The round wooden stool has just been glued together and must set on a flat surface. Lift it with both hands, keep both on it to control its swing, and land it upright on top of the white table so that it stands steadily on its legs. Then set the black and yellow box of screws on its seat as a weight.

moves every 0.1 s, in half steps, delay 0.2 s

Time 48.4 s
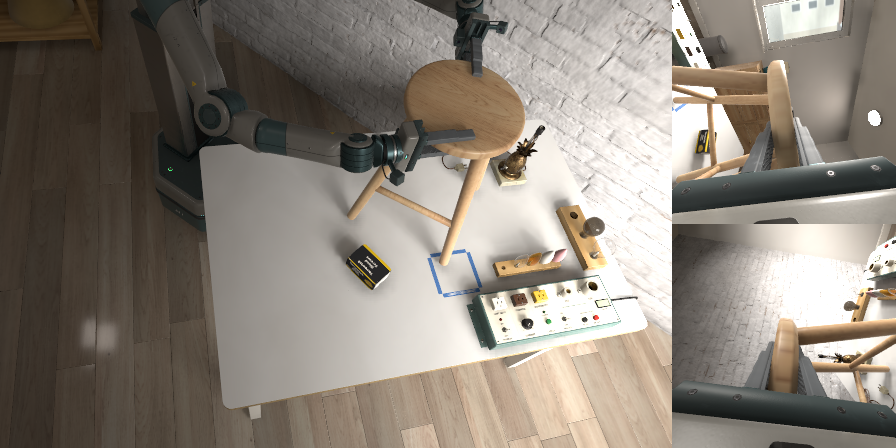C560 R610708426598499522501600501031e465722445 L619708472490501401500400499031e568722603

R498502504
hold
hold
hold
hold
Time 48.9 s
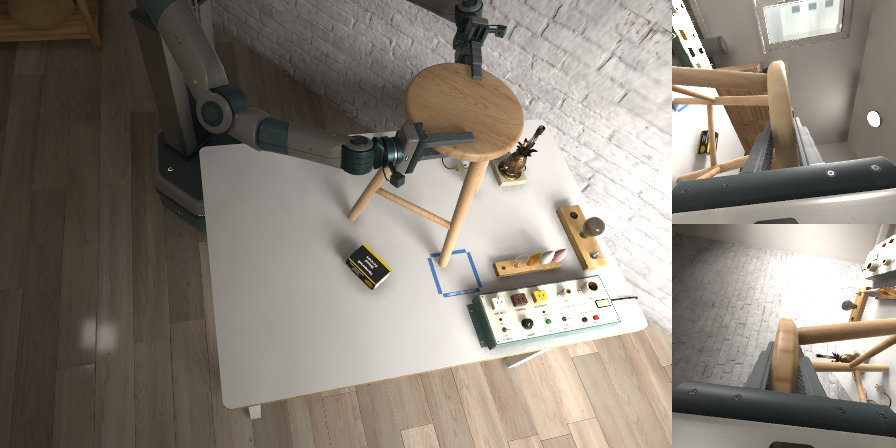C560 R610711426597500522500600500031e467722447 L620711472490500400500400500031e568722601

hold
R498492502500500500500 L498494500500500500500
hold
hold
hold
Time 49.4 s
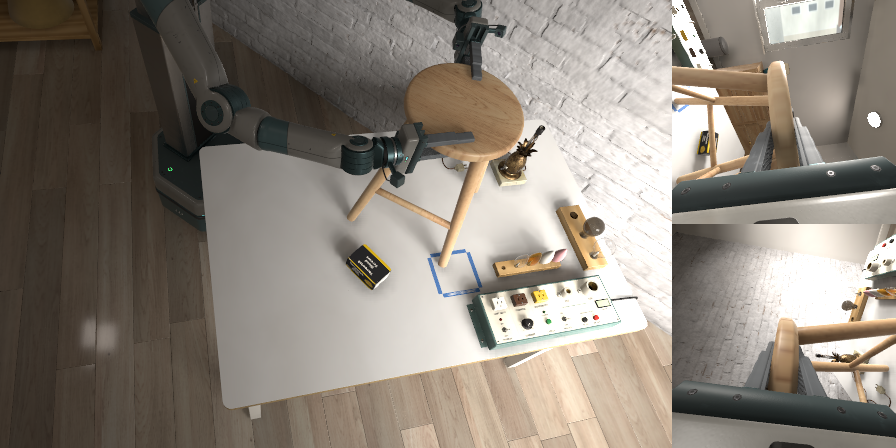C560 R610711426598500522500600500031e467722447 L620711472491500400500400500031e567722601

L496494502
hold
hold
R496490504 L496492504
hold
